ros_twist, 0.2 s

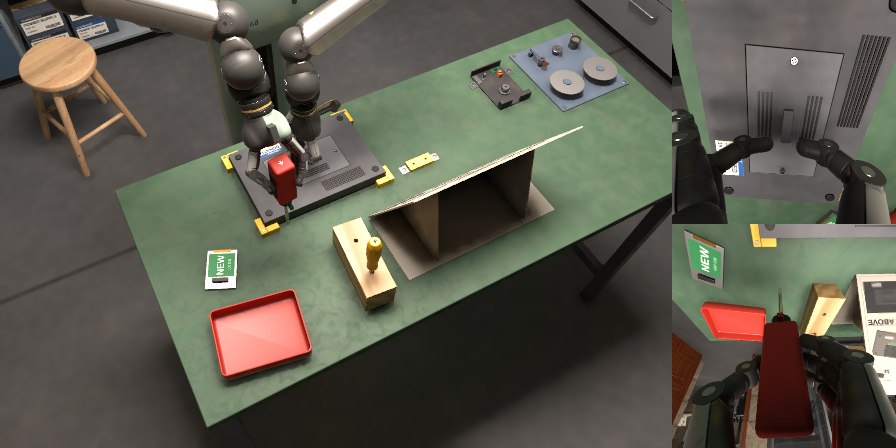R 619 -196 255, 52 4 -85, -7 100 0, 36, tips 0 -28 144, 23 25 146, 0 25 146, -23 23 146. L 438 -64 75, -1 0 -100, 100 0 -1, 23, tips 0 22 129, 23 -100 132, 0 -19 130, -23 -100 132. Base. Camera 1273 -429 1183, -47 25 -85, 46 89 1

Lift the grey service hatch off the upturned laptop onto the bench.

right_twist: {linear: {x: 0.072, y: -0.014, z: 0.010}, angular: {x: -0.02, y: 0.00, z: 0.36}}
right_gripper: {position: 0.021}
right_thumb: {thumb_x: 0.000, thumb_y: 0.000, thumb_z: 0.000}
right_index: {index_x: 0.000, index_y: 0.000, index_z: 0.000}
right_middle: {middle_x: 0.000, middle_y: 0.000, middle_z: 0.000}
right_ring: {ring_x: 0.000, ring_y: 0.000, ring_z: 0.000}
left_twist: {linear: {x: -0.001, y: 0.002, z: -0.006}, angular: {x: 0.00, y: 0.00, z: 0.00}}
left_gripper: {position: 0.023}
left_thumb: {thumb_x: 0.000, thumb_y: 0.000, thumb_z: 0.000}
left_index: {index_x: 0.000, index_y: 0.000, index_z: 0.000}
left_middle: {middle_x: 0.000, middle_y: 0.000, middle_z: 0.000}
left_ring: {ring_x: 0.000, ring_y: 0.000, ring_z: 0.000}
cmd_vel: {linear: {x: 0.000, y: 0.000}, angular: {z: 0.00}}
